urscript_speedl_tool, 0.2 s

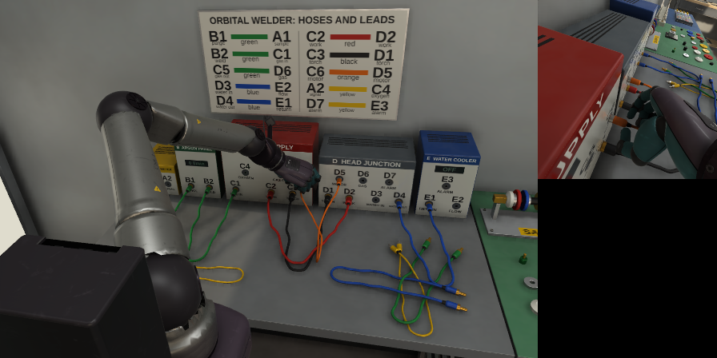R 61 667 1041, 9 91 41, 98 0 -21, 8, tips 18 31 106, 18 63 108, 7 43 71, -10 41 62, -22 40 55. Base. Camera 761, -3 53 85, 100 5 0

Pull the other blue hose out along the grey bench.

speedl(in_tool([0.000, 0.000, 0.000, 0.00, 0.00, 0.00]), a=5)
rq_move(237)
set_thumb([0.000, 0.000, 0.000])
set_index([0.000, -0.002, -0.006])
set_middle([-0.005, -0.002, 0.007])
set_ring([0.000, 0.003, 0.007])
set_little([0.002, -0.004, 0.009])
set_base([0.000, 0.000, 0.00])
